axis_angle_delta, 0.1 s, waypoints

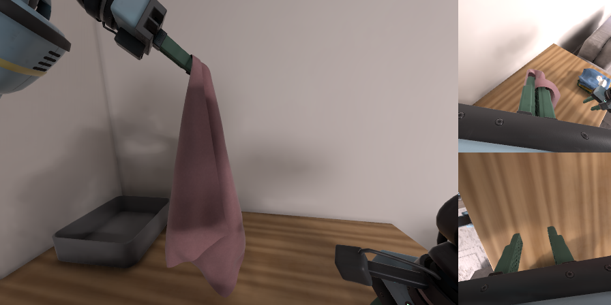R 406 -153 924, 21 14 -97, 98 -2 21, 40. L 556 123 1303, 57 -64 -51, -80 -58 -16, 3. Base. Head 8 12. Camera 252 13 1209, 97 14 -21, 14 -99 0

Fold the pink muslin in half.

right position: 1.0 0.1 0.5; rotation: 0.85 0.42 0.30 3.3
left position: 0.0 0.0 0.0; rotation: 0.71 0.69 0.11 0.3; gripper: 0.0
base: 0.0 0.0 0.0
